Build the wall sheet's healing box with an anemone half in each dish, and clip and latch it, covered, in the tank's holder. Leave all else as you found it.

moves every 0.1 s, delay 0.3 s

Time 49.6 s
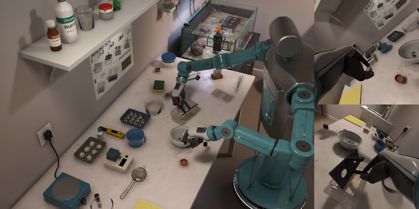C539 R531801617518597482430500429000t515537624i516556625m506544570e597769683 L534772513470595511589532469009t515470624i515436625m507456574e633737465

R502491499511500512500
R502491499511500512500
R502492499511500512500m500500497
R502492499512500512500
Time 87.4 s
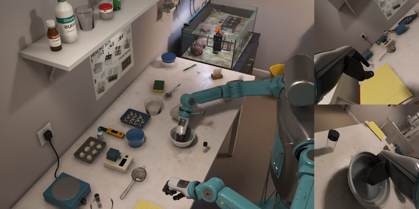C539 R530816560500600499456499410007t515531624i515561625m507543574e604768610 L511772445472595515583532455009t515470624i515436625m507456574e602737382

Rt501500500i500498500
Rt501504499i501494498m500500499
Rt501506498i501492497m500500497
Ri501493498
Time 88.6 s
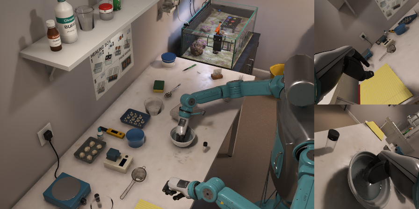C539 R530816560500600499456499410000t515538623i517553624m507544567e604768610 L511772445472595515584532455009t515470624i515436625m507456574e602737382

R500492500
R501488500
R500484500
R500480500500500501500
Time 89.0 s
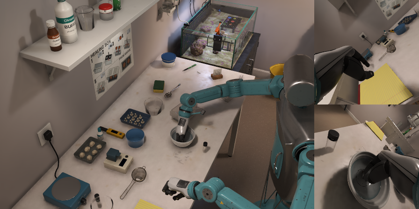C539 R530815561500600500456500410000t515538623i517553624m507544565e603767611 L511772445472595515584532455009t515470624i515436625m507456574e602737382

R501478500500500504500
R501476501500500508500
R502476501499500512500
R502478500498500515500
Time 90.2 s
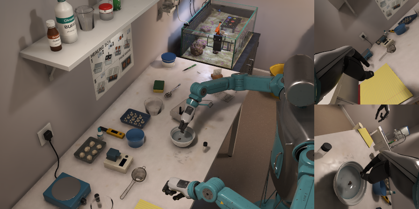C539 R530795561474596498457487411000t515538623i517553624m507545564e611763621 L511772445472595515584532455009t515470624i515436625m507456574e602737382

R500490524496504498500
R500489535495505498500
R500490541494506498500
R500493545493507497500
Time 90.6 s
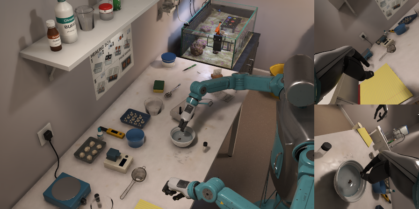C539 R530794564475597497455486412000t515539623i517553624m507545564e611763621 L511772445472595515584532455009t515470624i515436625m507456574e602737382

R500497546493507497500
R500501546493507497500
R499502546493507498500e513495509
R499505546493507498500
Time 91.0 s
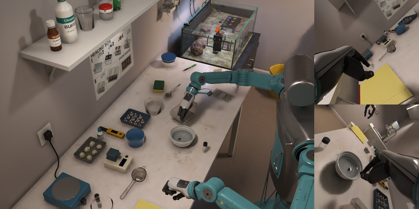C539 R531790584478597489445478419000t515539623i517553624m507545564e620760628 L511772445472595515583532455009t515470624i515436625m507456574e602737382

R500507544494507498500
R500508533495506498500
R500505522497504499500
R500502511
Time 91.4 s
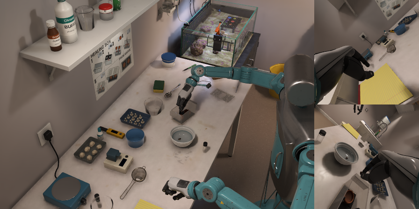C539 R531792601479596482438473427000t515539623i517553624m507545564e624759631 L511772445472595515583532455009t515470624i515436625m507456574e602737382

hold
hold
hold
hold
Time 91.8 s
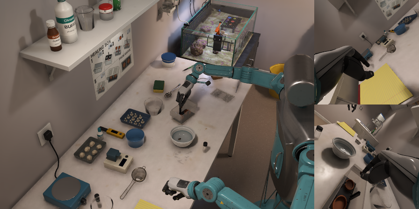C539 R531793609479596479434470431000t515539623i517553624m507545564e625760631 L511772445472595515584532455009t515470624i515436625m507456574e602737382

R500505500
R500511500
R500520500
R500527500
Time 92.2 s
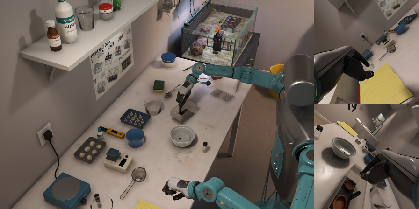C539 R531794609479596479434471431000t515539623i517553624m507545564e625760631 L511772445472595515584532455009t515470624i515436625m507456574e602737382

R500528500
R500525500
R500518500
R500512500
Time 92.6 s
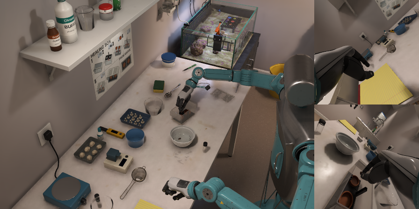C539 R531803609479596479434471431000t515539623i517553624m507545564e625763630 L511772445472595515584532455009t515470624i515436625m507456574e602737382

R500507500
R500505500
hold
hold
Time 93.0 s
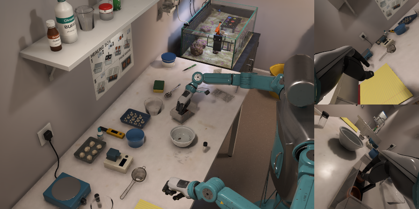C539 R531810609479596479434471431000t515539623i517553624m507545564e624766628 L511772445472595515584532455009t515470624i515436625m507456574e602737382

hold
Rt500502500i500499500m500500501
Rt500499500i500502500m500498503
Rt500495501i499506501m500499504
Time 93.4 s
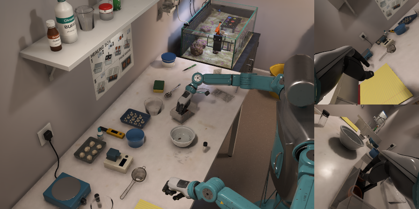C539 R531811609479596479434471431000t515539623i517553624m507545564e624767628 L511772445472595515584532455009t515470624i515436625m507456574e602737382

Rt500494501i499507501m500499507
hold
Rm499500505
R500498500
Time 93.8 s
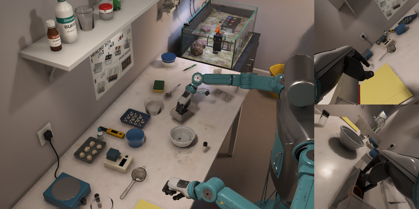C539 R531811609479596479434471431000t515536623i516557625m507543568e624767628 L511772445472595515584532455009t515470624i515436625m507456574e602737382

R501494500
R501487501
R501479501
R502473502e502486509
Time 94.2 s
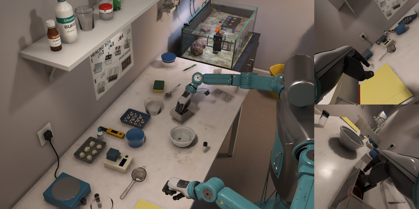C539 R531810609479596479434471431004t515533624i516561626m506543574e624767628 L511772445472595515584532455009t515470624i515436625m507456574e602737382

R502468502
R502470503499500499500
R502478502
R501487501
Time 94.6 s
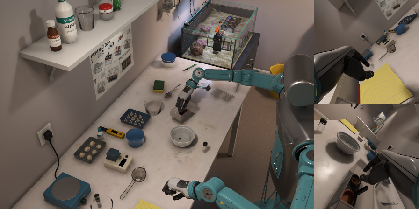C539 R532799610479596479434471431004t515533624i516561626m506543574e626761631 L511772445472595515584532455009t515470624i515436625m507456574e602737382

hold
hold
hold
hold
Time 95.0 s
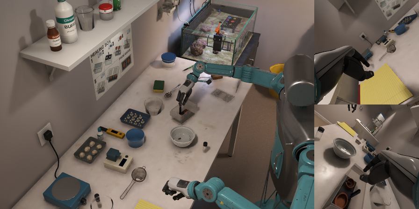C539 R533792611480596479434471431005t515533624i516561626m506543574e626759632 L511772445472595515584532455009t515470624i515436625m507456574e602737382

hold
R499501494501505500500t500499500i500501500
R499502488503510500500
R500502483504514500500
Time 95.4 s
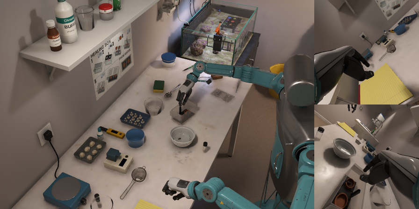C539 R533792611480596479434471431005t515533624i516561626m506543574e626759632 L511772445472595515584532455009t515470624i515436625m507456574e602737382

R499501479503516501500t500499500
R499502478503517501500
R499502478503518500500
R498501477503518499500
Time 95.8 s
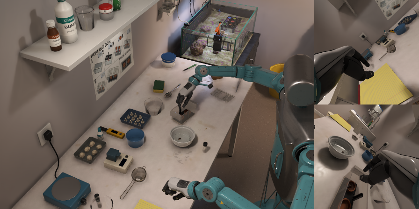C539 R532793605477596486423474441006t515532624i516561626m506543574e630758634 L511772445472595515584532455009t515470624i515436625m507456574e602737382

R498501477503518499500
R497500478504518499500
R497500478504518499500
R497500479503518499500
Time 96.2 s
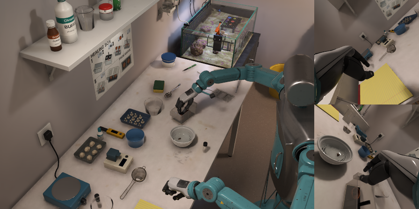C539 R531794596476597497411477462006t515531624i516561626m506543574e631758635 L511772445472595515584532455009t515470624i515436625m507456574e602737382

R497500479503518499500
R497500478504518499500e474510479
R498500478504518498500
R498501478503518498500
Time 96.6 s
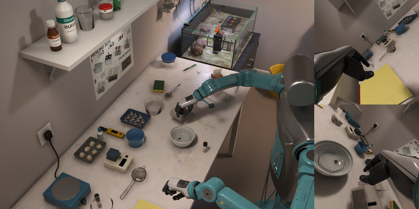C539 R530794586479597509403480488006t515531624i516561626m506543574e621765627 L511772445472595515584532455009t515470624i515436625m507456574e602737382

R497502478503518498500
R497503479503518497500
R497504479503517497500
R497506478503517497500
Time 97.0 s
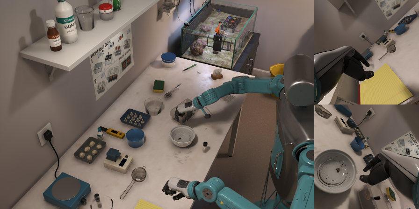C539 R529794578484597518402482511006t515531624i516561626m506543574e612768619 L511772445472595515584532455009t515470624i515436625m507456574e602737382

R497506479502517497500
R498504484502513498500
R499502489502508499500
R500502495501504499500
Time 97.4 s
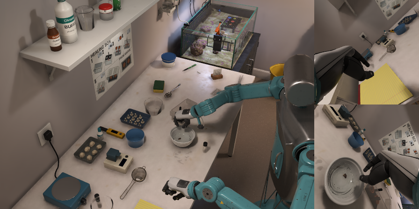C539 R528796569494597524408486535006t515531624i516561626m506543574e601771605 L511772445472595515584532455009t515470624i515436625m507456574e602737382

hold
R500500500
hold
hold
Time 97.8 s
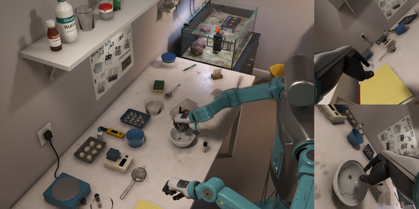C539 R528797565499597526412487545006t515531624i516561626m506543574e596771596 L511772445472595515584532455009t515470624i515436625m507456574e602737382

R500504501495501500500
R499509501491501500500
R499513502487501499500
R499514502485502499500
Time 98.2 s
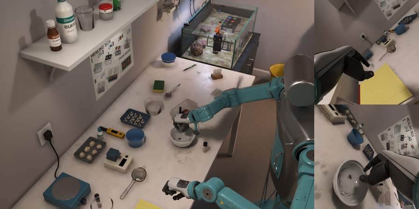C539 R528798565499597523412488546006t515531624i516561626m506543574e597772596 L511772445472595515584532455009t515470624i515436625m507456574e602737382

R499517502487502500500
R500520501491501500500e510508507
R500523501
R500524501
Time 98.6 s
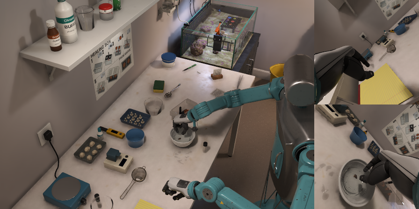C539 R527803565500600506413497549006t515531624i516561626m506543574e600775598 L511772445472595515584532455009t515470624i515436625m507456574e602737382

R500520500
R500514499
R500510499499500501500
R500506500
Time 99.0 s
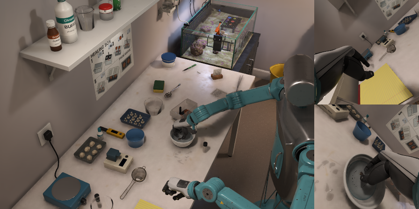C539 R527813565500600501413500550006t515531624i516561626m506543574e603778599 L511772445472595515584532455009t515470624i515436625m507456574e602737382

hold
R500504500500500499500i500501500
Rt500502500i500498500
Rt500504500i500496500
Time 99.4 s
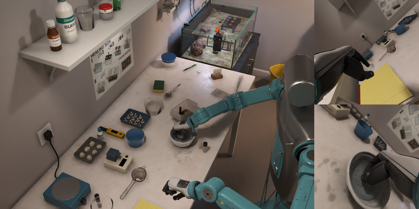C539 R527816565499600500413499550006t515531624i516561625m506543574e605780599 L511772445472595515583532455009t515470624i515436625m507456574e602737382

Ri500495500
Rt500504500
R501505500t500501500i501498499
Rt500504499i501493498m500501500
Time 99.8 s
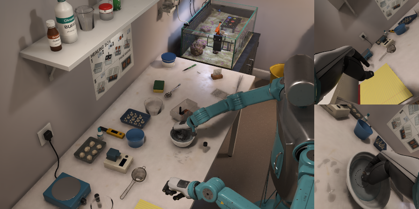C539 R527815565499600500413499550002t515534624i516560626m506543574e605780599 L511772445472595515584532455009t515470624i515436625m507456574e602737382

Rt500506498i501491497m501500497
Ri501493498
Rm500500497
Rm500500497
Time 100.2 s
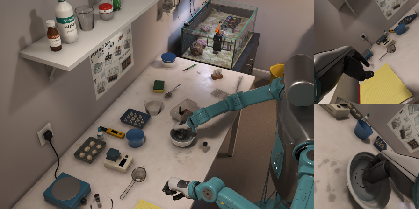C539 R527816565499600500413499550000t515536624i516555625m506543573e605780599 L511772445472595515583532455009t515470624i515436625m507456574e602737382

Rm500500497
Rm500500497
Rm500500497
Rm500500497
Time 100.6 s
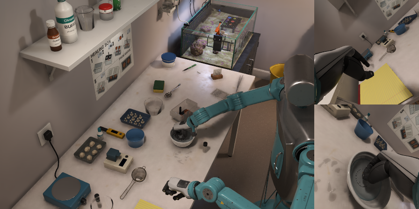C539 R527816564500600500413500550000t515538623i517552624m507543569e605780599 L511772445472595515583532455009t515470624i515436625m507456574e602737382

Rm500501498
R500503501m500501498
R500500501
R500497501
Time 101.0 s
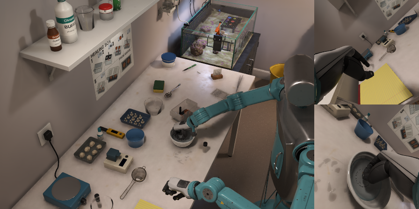C539 R527816564500600499413500550000t515538623i517552624m507544565e605780599 L511772445472595515583532455009t515470624i515436625m507456574e602737382

R500492501
R500487500
R500484500
R500481500501500500500
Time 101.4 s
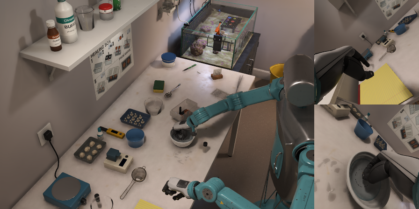C539 R527814565500600500413500550000t515538623i517552624m507545564e604780599 L511772445472595515584532455009t515470624i515436625m507456574e602737382

R500478499504500500500
R500476498508500500500
R500476498513500500500e484484493
R500477498516500500500
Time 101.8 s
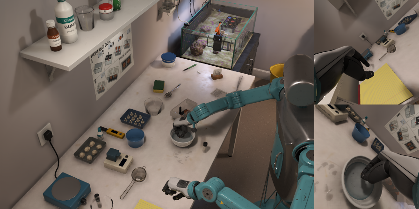C539 R527808565500600501413499550000t515538623i517552624m507545564e603778599 L511772445472595515584532455009t515470624i515436625m507456574e602737382

R500483498513500500500
R500489499509500500500
R500495499505500500500
R500498499
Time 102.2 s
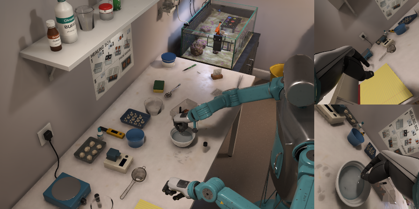C539 R527797565499598520413490549000t515538623i517552624m507545564e597772597 L511772445472595515584532455009t515470624i515436625m507456574e602737382

hold
hold
hold
hold
